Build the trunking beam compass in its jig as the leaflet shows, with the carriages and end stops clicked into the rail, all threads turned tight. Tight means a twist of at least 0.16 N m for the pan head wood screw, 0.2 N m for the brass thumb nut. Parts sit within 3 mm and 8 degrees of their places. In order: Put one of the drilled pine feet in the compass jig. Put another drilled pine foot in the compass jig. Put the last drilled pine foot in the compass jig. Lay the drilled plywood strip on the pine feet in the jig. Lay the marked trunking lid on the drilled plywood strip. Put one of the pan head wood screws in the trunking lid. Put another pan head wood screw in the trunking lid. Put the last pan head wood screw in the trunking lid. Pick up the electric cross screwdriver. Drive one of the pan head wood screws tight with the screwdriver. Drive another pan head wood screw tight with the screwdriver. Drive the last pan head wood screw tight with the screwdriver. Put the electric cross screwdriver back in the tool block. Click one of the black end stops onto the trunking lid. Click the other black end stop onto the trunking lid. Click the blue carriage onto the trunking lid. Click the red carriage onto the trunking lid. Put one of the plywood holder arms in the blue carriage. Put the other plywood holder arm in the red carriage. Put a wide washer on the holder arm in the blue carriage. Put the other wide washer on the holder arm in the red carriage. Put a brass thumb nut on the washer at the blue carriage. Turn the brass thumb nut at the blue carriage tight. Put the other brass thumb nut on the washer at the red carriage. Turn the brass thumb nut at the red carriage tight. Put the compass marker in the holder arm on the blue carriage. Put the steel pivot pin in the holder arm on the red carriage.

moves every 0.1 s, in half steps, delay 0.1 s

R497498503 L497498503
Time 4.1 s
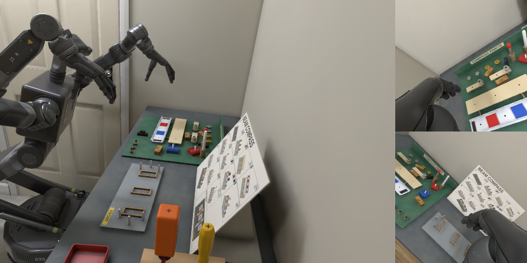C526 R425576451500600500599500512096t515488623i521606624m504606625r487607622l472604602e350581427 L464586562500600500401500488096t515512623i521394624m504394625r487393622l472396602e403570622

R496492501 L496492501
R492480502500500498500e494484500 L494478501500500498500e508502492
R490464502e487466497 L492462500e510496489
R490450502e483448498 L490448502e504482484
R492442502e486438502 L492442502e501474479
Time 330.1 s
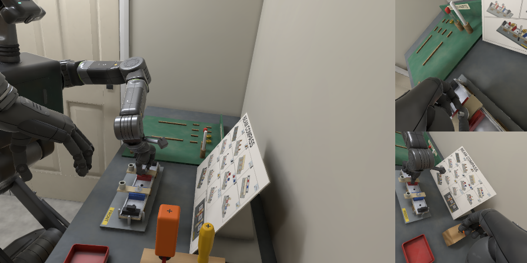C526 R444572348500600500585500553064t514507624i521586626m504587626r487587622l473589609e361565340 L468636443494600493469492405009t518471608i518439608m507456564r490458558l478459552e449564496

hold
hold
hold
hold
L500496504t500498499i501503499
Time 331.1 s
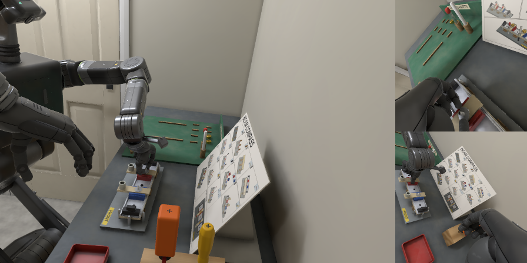C526 R444572348500600500585500553064t514507624i521586626m504587626r487587622l473589609e361565340 L468635443494600493469491405010t518472607i518437608m507456564r490458558l478459552e449564496

L498488502m500500506r500503503
L500480502t499503499i499495499m500500506r500501506
L500474504t500500499m500500506l501502503
L498470504l501502503
L498480502r500500502l501501503
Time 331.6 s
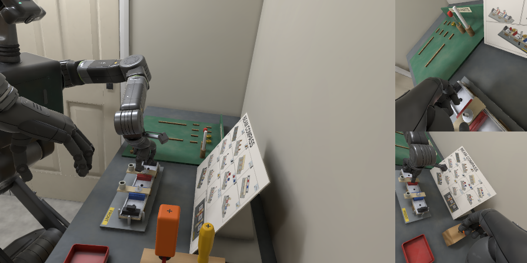C526 R444572348500600500585500553064t514507624i521586626m504587626r487587622l473589609e361565340 L468631443494600493469491405019t517477606i517430607m507456573r490460564l479461557e449561497

L498490502r500500502
Ll500500501
Ll500500501
Ll500500501
Lt500501501i500499502m499500501
Lt501505509i500491511m499499512
Lt502518516i501478517m498486535
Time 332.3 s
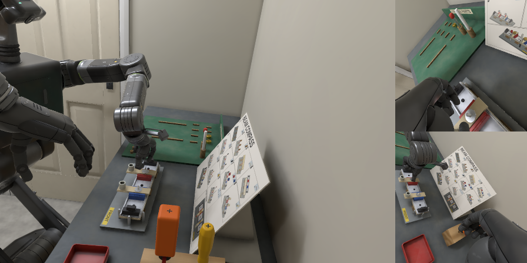C526 R444572348500600500585500553064t514507624i521586626m504587626r487587622l473589609e361565340 L468630443494600493469491405021t517478609i517427611m506457577r490460566l479462559e449561497

L500498502t499529516i503470514m499463547
Lt500528508i506476505m501443537
Lt497518501i506488500m502457518
Lt498508498i504497499m502473502
Lm500488499
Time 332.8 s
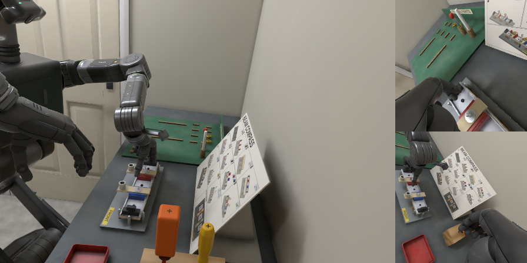C526 R444572348500600500585500553064t514507624i521586626m504587626r487587622l473589609e361565340 L468630443494600493469491405096t517510624i523396625m506403627r490460566l479461559e449561497

Lm500493499
hold
hold
L498494504t500497501i500501501
L500476508500504498500t500490501i500510501m500506500
L502458518500510498500t500484501i500515501m500512500
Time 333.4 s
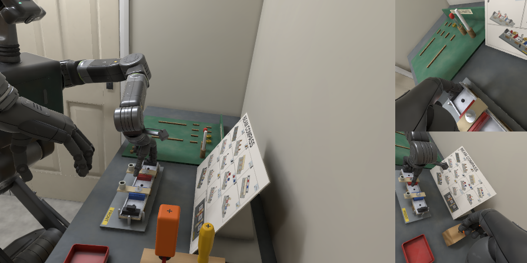C526 R444572348500600500585500553064t514507624i521586626m504587626r487587622l473589609e361565340 L468628443494600493468492406096t515509624i524397625m506395625r490460566l479461559e449560497

L510458552500516498500i500511500m500512500
L520472586500520496500t499489500i500509500m500512500e508460586
L526486610500522494500t499488500i500511500m500512500e502450602
L526494616500522496500t500485500i500512500m500512500e496456604
L526496616500522496500t500488500i500511500m500512500
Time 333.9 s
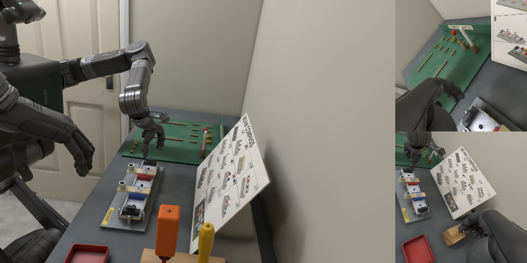C526 R444572349500600500585500553064t514507624i521586626m504587626r487587622l473589609e361565340 L474622464497600494452493413055t515487624i524418626m506416625r490460566l479461559e449549518

L524498614500522496500t500492500i500506500m500512500
L526498614500522494500t500498500i500502500m500502500r500500499l500499500
L530498614500522494500t500501500i500502500m500501500r499500500l500499501
L540498608500522496500t500501500m500501500r500500501
L554498602500522496500t500496499i500504499m500505499r500500499l500500499
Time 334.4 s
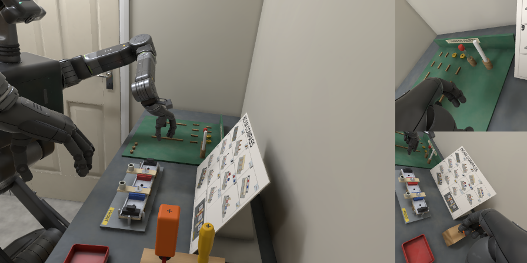C526 R444572348500600500585500553064t514507624i521586626m504587626r487587622l473589609e361565340 L481622490500600493437495423042t515481624i523424626m506423626r490460566l478461559e447549543

L570498590500522494500t500498500i500503500m500502500r501500500l501500500
L584498580498522494500t500498500m500501500
L590498572498522494500t501495500i500503500m500502500r500500499l500500499
L594500568498522494500t500501500i501500500m500501500r499500500l500500501e484518536
L596498568498522494500t500501500i500499500e488514526
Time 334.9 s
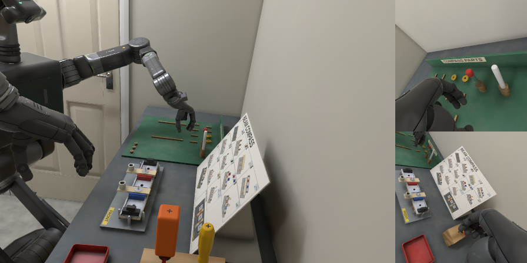C526 R444572348500600500585500553064t514507624i521586626m504587626r487587622l473589609e361565340 L501622511502600492422496437033t515477624i523429625m506427625r491460565l479461559e440555564

L596498566498522494500r500500501l500500501e494522520
L592502566498522494500e498528516
L586512562498522494500
L566530548496518494500
L542548528496514496500
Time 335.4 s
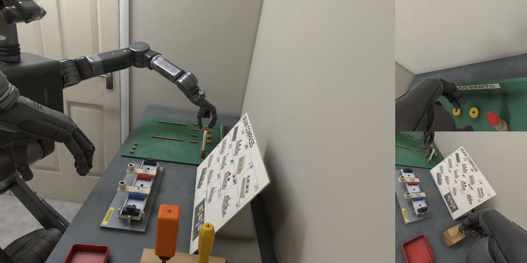C526 R444572349500600500585500553064t514507624i521586626m504587626r487587622l473589609e361565340 L525624527503599490411499454036t515479624i523427625m506428625r490460566l479461560e439561569

L518550512498510496500
L506540502
L498522498
hold
L498498500
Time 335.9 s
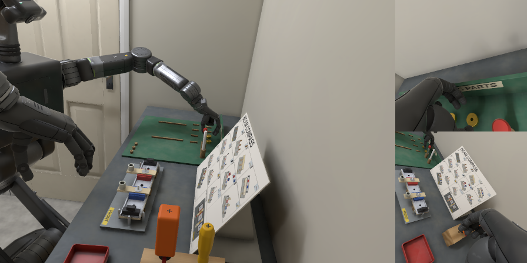C526 R444572349500600500585500553064t514507624i521586626m504587626r487587622l473589609e361565340 L529634529505599489409500459036t515479624i523427625m506427625r490460566l479461560e440567569

hold
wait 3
L498498498
hold
L498498498
hold
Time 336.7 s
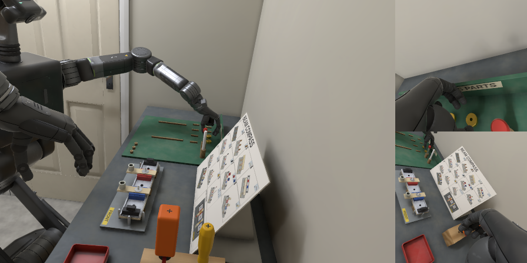C526 R444572349500600500585500553064t514507624i521586626m504587626r487587622l473589609e361565340 L529634529505599489409500459036t515479624i523427625m506427625r490460566l479461560e440567569

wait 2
L498510500500502500500
L498526500
L498536502
L498536502
L498528502
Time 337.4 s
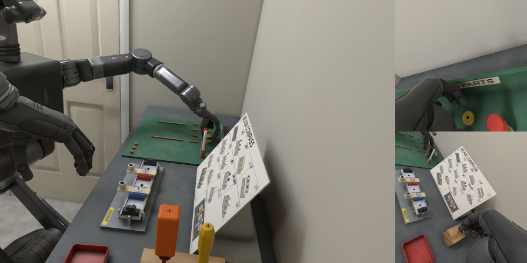C526 R444572349500600500585500553064t514507624i521586626m504587626r487587622l473589609e361565340 L529640529504599489409500460036t515479624i523427625m506427625r490460566l479461560e441570568

L498522500e502504496
Le504498494
L498502500
hold
hold
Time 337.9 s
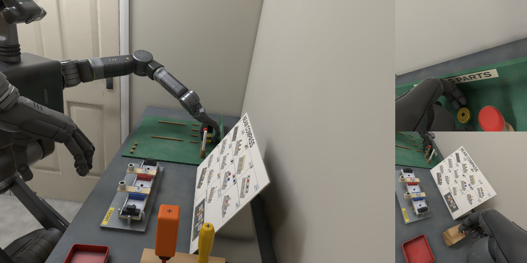C526 R444572348500600500585500553064t514507624i521586626m504587625r487587622l473589609e361565340 L529644529505599489408500460036t515479624i523427625m506428625r490460566l479461560e442570568

hold
hold
L498500502
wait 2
Lt500495500i500505500m500504500
hold
Lt500495500i500505500m500504500
L498500500t500496500i500505500m500504500
Lt500496500i500505500m500504500
Lt500496500i500505500m500504501
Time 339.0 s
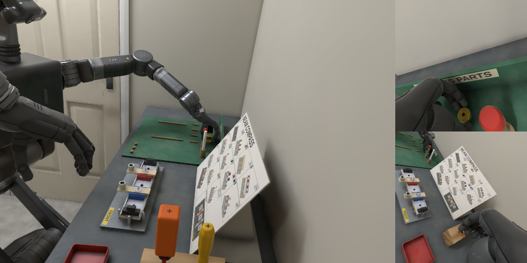C526 R444572349500600500585500553064t514507624i521586626m504587626r487587622l473589609e361565340 L529644529505599489409500460026t515473624i523433625m506432625r490460566l479461560e442570568

Lt500501500i500501500m500504501
Lm500504501
Lm500505500
Lm500506500
Lt500497499i500502499m500501499
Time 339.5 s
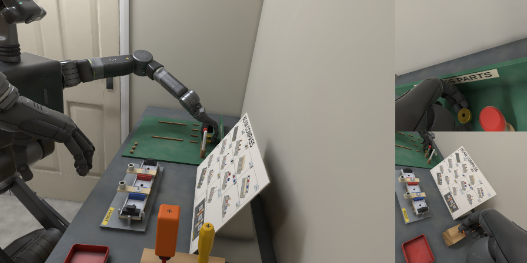C526 R444572349500600500585500553064t514507624i521586626m504587625r487587622l473589609e361565340 L529644529505599489409500460022t515474625i524436626m507437626r490460566l479461560e442570568

Lt500490498i500505499m500502499r500500499l500500499
Lt501485496i499507498m499504497r500500497l501500497
Lt501484496i499507498m499506498
L498496500r500500497
L498490500t501487497i499507498m500506498r500500497l501500497
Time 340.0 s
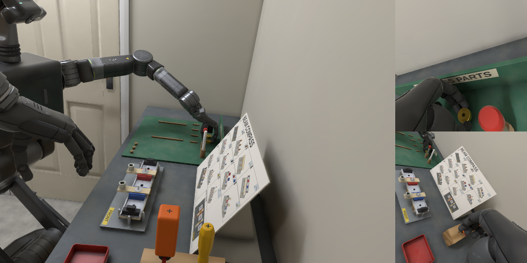C526 R444572348500600500585500553064t514507624i521586626m504587626r487587622l473589609e361565340 L529644529505599489409500460018t515471624i524437625m506438625r490460564l479461557e442570567

L498476500
L500458500498498498500r500500497
L500434500500494498500r500500497l500500498
L498412502500490500500
L496396496500486500500r500499497l500500498e494460496
